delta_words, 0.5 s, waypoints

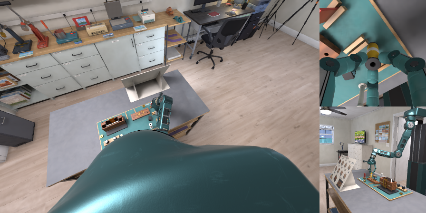R -12 778 398, 0 100 0, 72 0 -70, 21, tips 0 -18 153, 16 10 153, -16 9 154. Base. Camera 858, 0 87 50, 100 0 0

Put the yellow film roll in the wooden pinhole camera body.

R up 14 close 18t500509495i491494494m513493493 B500500500
